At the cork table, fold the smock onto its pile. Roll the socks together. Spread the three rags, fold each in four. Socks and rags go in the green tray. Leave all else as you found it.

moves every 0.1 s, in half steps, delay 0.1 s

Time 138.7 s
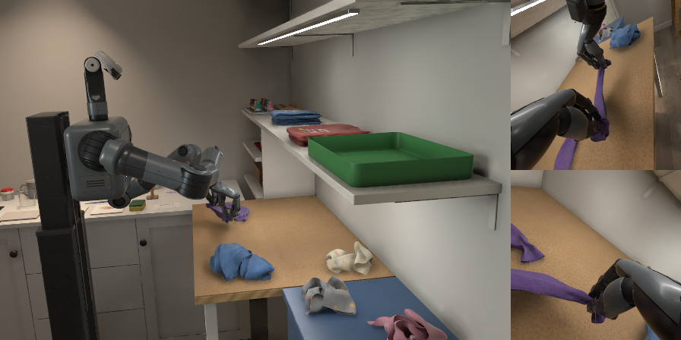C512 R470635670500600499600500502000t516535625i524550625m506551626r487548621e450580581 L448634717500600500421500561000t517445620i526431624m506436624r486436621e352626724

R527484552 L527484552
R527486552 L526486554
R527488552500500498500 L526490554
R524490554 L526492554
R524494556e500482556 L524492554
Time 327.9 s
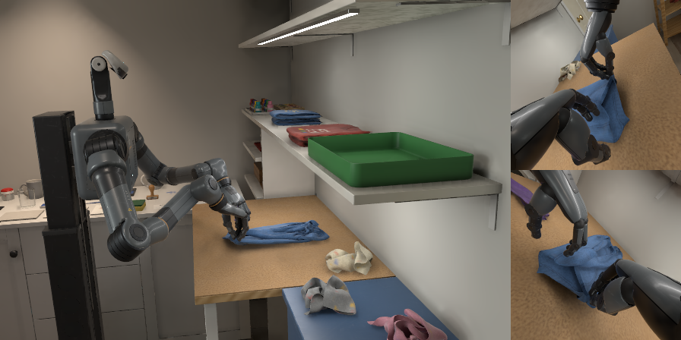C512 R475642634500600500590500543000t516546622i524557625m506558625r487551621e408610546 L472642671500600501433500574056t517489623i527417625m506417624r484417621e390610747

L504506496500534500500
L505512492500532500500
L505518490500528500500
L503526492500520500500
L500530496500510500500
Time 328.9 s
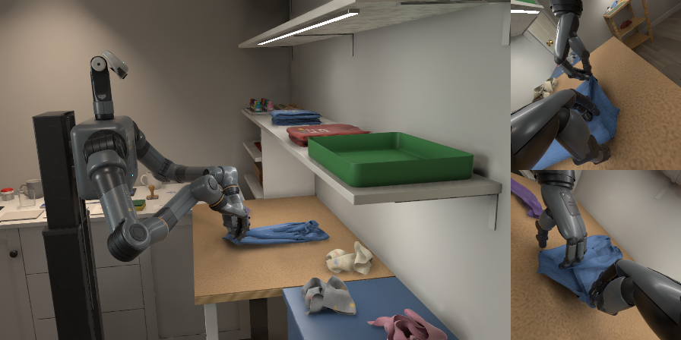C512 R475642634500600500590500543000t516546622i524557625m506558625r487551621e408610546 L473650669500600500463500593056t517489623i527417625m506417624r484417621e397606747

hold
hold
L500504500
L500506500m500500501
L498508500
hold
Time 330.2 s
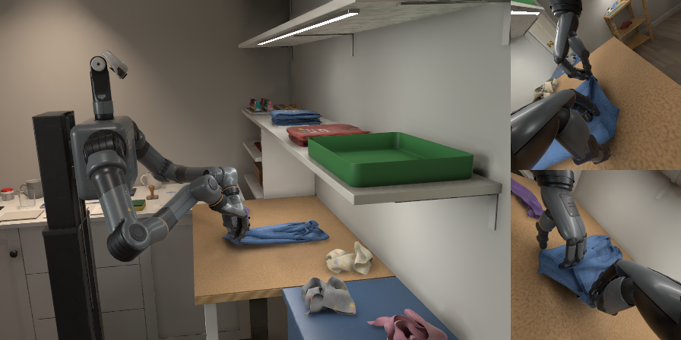C512 R475642634500600500590500543000t516546622i524557625m506558625r487551621e408610546 L473651669501600499463501593054t517489623i527418625m506418624r484417621e396606747

Lt500496500i500505500m500505500r500505500
L498508504t500496500i500505500m500505500r500505500
Li499505500r500505500
Lt500497500i499505500m500505500r500505500
Lt500497500i499506499m500505500r500505500
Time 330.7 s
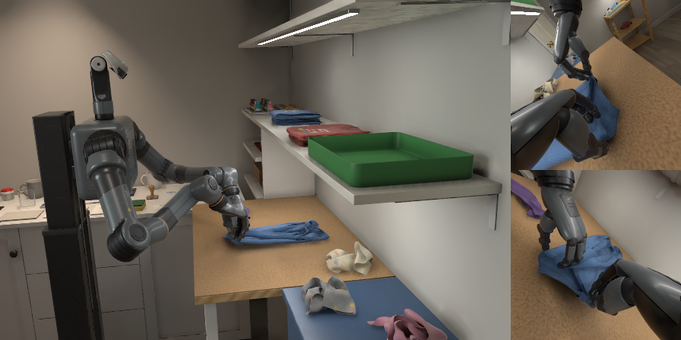C512 R475642633500600500590500543000t516546622i524557625m506558625r487551621e408610546 L474651668501600499463501593042t517481623i526423625m506422624r485426621e396607747

Lt500497500m500505500r500505500
Lt500497500i499506500m500505500r500505500
Lt500497500m500500501r500505500
L498510504t500497500i500504500r500505500
Lt500496500i499507500r500505500
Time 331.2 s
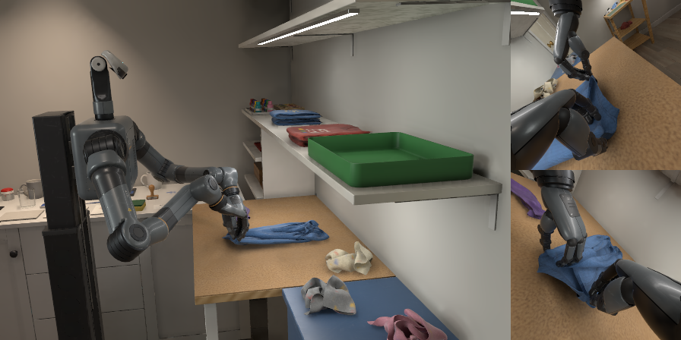C512 R475642633500600500590500543000t516546622i524557625m506558625r487551621e408610546 L474651668501600499463501593034t517477623i526429625m506424625r486434621e396607747

Lt500496500r500505500
L498508506t500496500i499507499r500505500
Lt500496500i500503499r500505500
L498510504r500505500
Lt500497500r500505500
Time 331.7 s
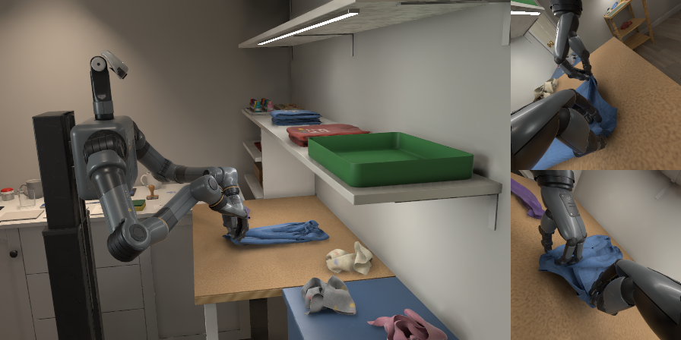C512 R475642633500600500590500543000t516546622i524557625m506558625r487551621e408610546 L474651669501600499463501593027t517472623i525433625m506424625r486441621e396607747

Lt500496500r500505500
L498508504r500505500
Lt500496500r500505500
Lt500496500r500506500
Lt500496500
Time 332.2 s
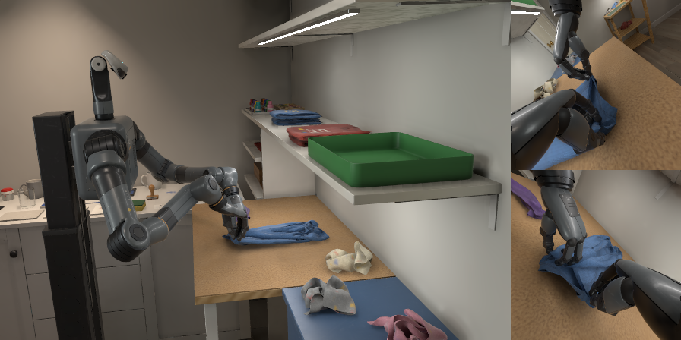C512 R475642633500600500590500543000t516546622i524557625m506558625r487551621e408610546 L473651669501600499463501593022t517467624i525433625m506424625r487449621e396607747

L498510504t500496500
Lt500496500
L498508504t500496500
Lt500495500
Lt500495500
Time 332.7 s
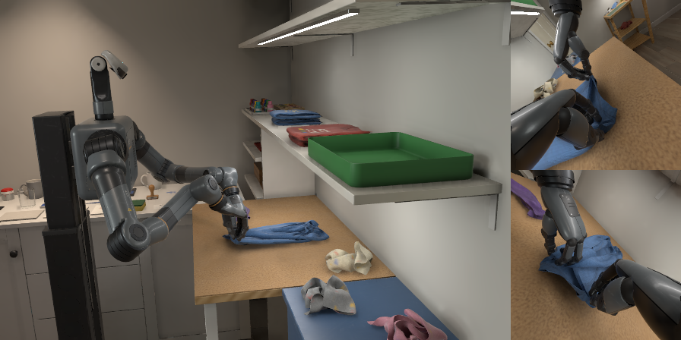C512 R475642633500600500590500543000t516546622i524557625m506558625r487551621e408610546 L473651669501600499463501593017t517462624i525433625m506424625r487452621e396607747

L498510504t500495500
Lt500494500
L498508504t501494498i500503499m500502499r499489500
Lt502483493i499511498m500506499r499484499
Lt504474487i499517495m500510498
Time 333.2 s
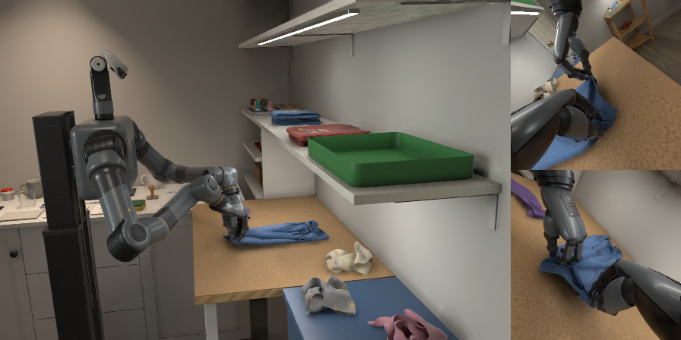C512 R475642633500600500590500543000t516546622i524557625m506558625r487551621e408610546 L473651669501600499463501593010t517455624i525433625m506424624r487447621e396606747

Lt504473486i498518494m500511498
L498510504t504476487
Li498519494
L498508502r500501500
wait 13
L498500502
hold
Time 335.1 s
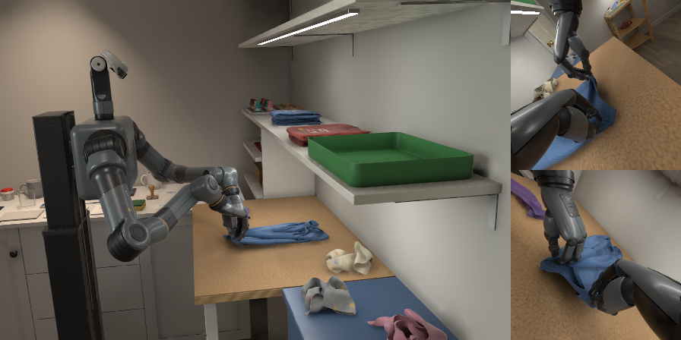C512 R475642634500600500590500543000t516546622i524557625m506558625r487551621e408610546 L473651669501600499463501593001t516449621i525434625m506430624r486437621e396606747

L496496502
L494488502
L494480502
L496474502
L496472500
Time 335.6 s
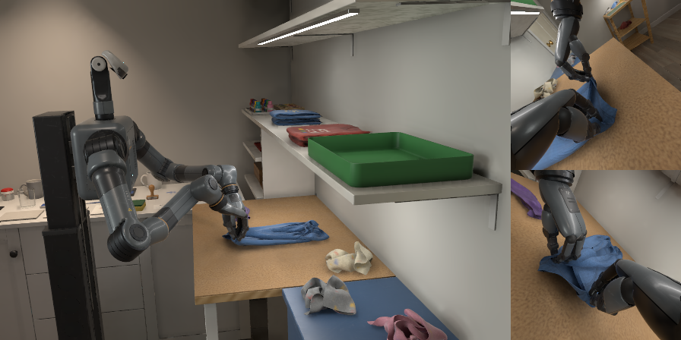C512 R475642634500600500590500543000t516546622i524557625m506558625r487551621e408610546 L472648669500600500463500593001t516449621i525434625m506430624r486437621e396606748

L496474500
L496478500
L496482502
L496486502
L498490500
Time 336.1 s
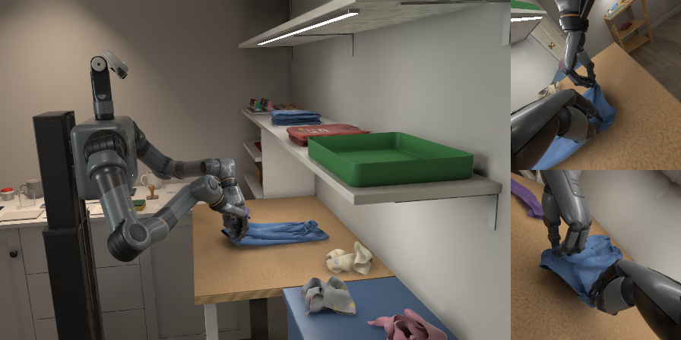C512 R475642633500600500590500543000t516546622i524557625m506558625r487551621e408610546 L471642669500600500463500593001t516449621i525434625m506430624r486437621e397604750

hold
hold
hold
R498494500 L498494500
R498488500 L496488500
R498482500 L496482500500498500500
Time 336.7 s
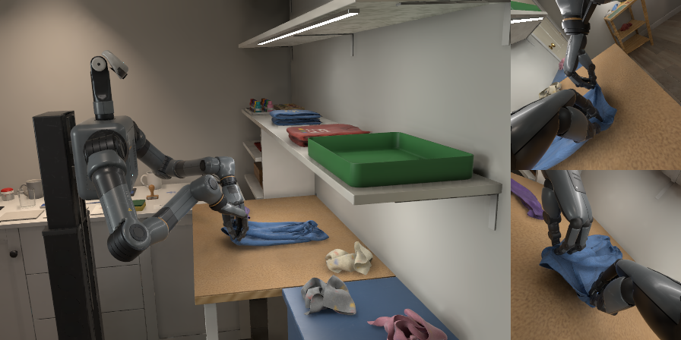C512 R475642633500600500590500543000t516546622i524557625m506558625r487551621e408610546 L471640669500600500463500593001t516449621i525434625m506430624r486436621e397603750

R496478500 L496480502
R494472500 L496474502500498502500
R494466500 L494468502500498502500m500506498
R494468500 L494470502
R496474500 L496476502500498500500
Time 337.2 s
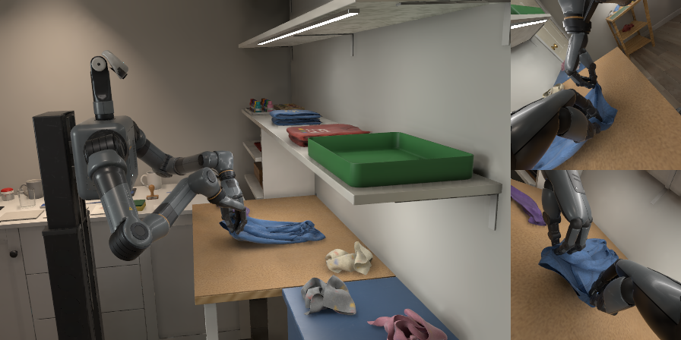C512 R474635633500600500590500543000t516546622i524557625m506558625r487551621e409609546 L470634670500600500462500592001t516449621i525434625m506430624r486436621e397602751

R498482500 L498482500
R498486500 L498486500500498500500
L498492500
hold
hold
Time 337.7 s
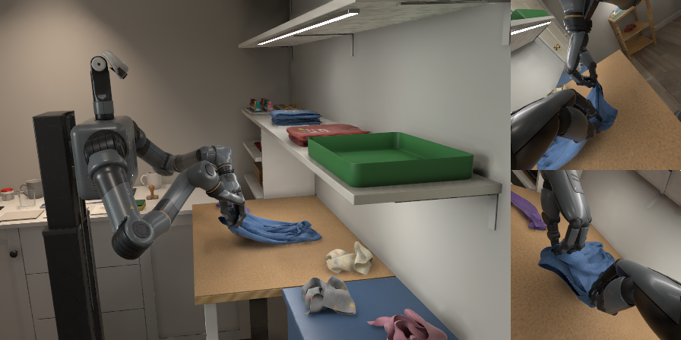C512 R473630633500600500590500543000t516546622i524557625m506558625r487551621e411609546 L469629670500600500460500592001t516449621i525434625m506430623r486436621e398601752

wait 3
B499500500
B497500500
B496500500
L498498500 B495500500
B495500500
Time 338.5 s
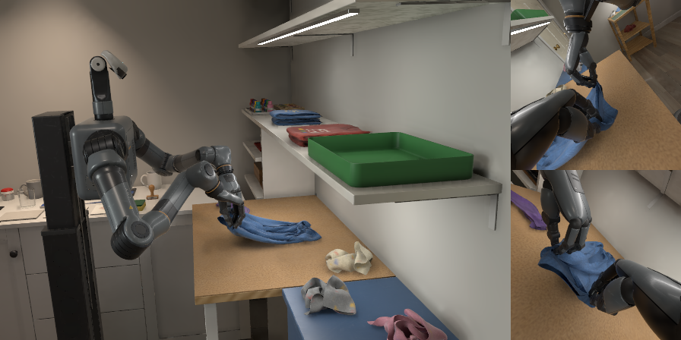C512 R472631633500600500590500543000t516546622i524557624m506558625r487551621e410609546 L468630670500600500460500592001t516449621i525434625m506430623r486436621e397601752

B494500500
B493500500
B492500500
B491500500
B490500500
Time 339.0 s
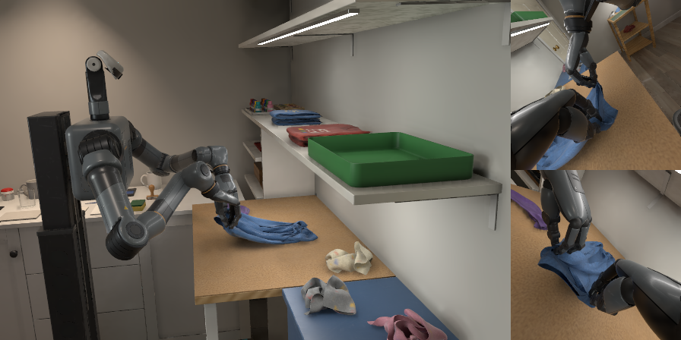C512 R469631633500600500590500543000t516546622i524557624m506558625r487551621e406609545 L464629669500600500460500592001t516449621i525434625m506430623r486436621e393601751

B489500500
B488500500
B488500500
B488500500
B487500500
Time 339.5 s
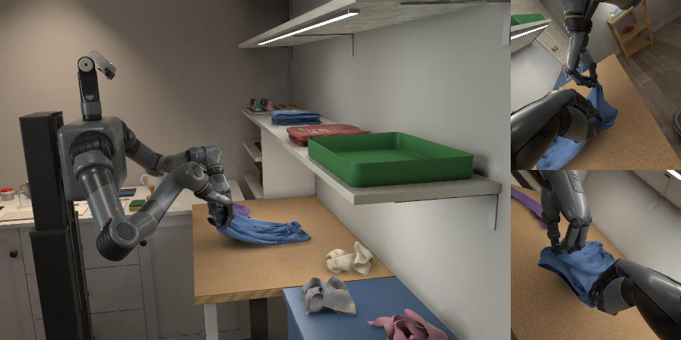C512 R463631632500600500590500543000t516546622i524557624m506558625r487551621e400609545 L458629668500600500460500592001t516449621i525434625m506430623r486436621e387601751

B486500500
B485500500
B485500500
B484500500
B484500500
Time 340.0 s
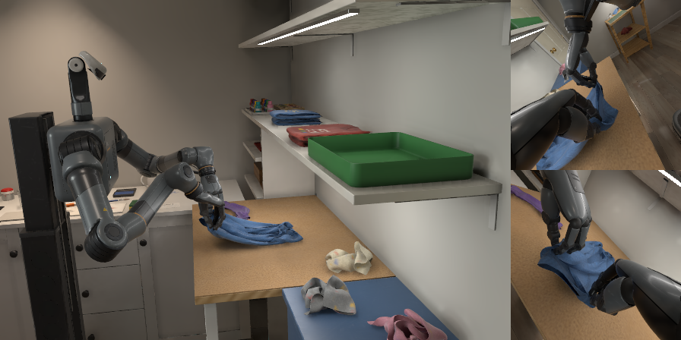C512 R455631631500600500590500543000t516546622i524557625m506558625r487551621e392609544 L451629667500600500460500592001t516449621i525434625m506430623r486436621e379601750

B484500500
B484500500
B483500500
B483500500
B483500501
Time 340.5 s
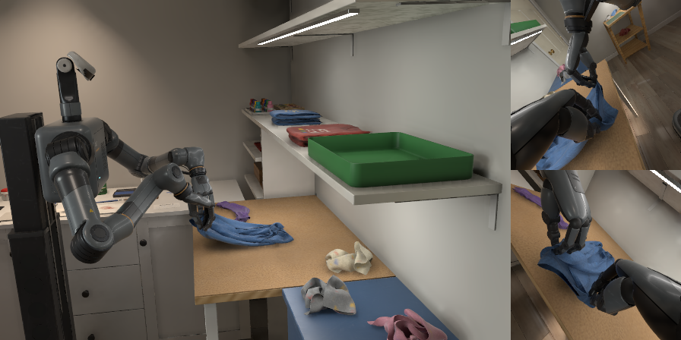C512 R446631630500600500590500543000t516546622i524557624m506558625r487551621e384609542 L442629666500600500460500592001t516449621i525434625m506430623r486436621e370601748

B483500501
B483500500
B483500500
B483500500
B483500500
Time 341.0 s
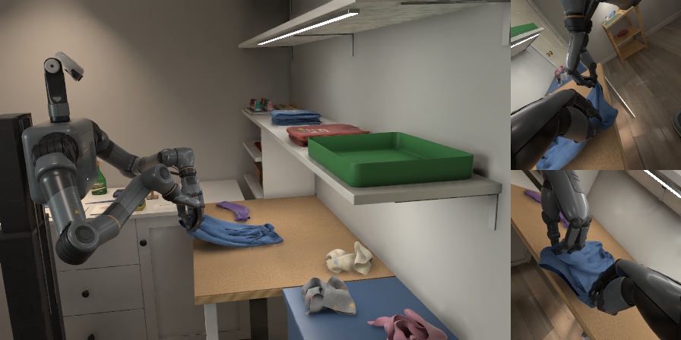C512 R437631629500600500590500543000t516546622i524557625m506558625r487551621e374609541 L432629665500600500460500592001t516449621i525434625m506430623r486436621e361601747

B483500500
B484500500
B484500500
B484500500
B485500500
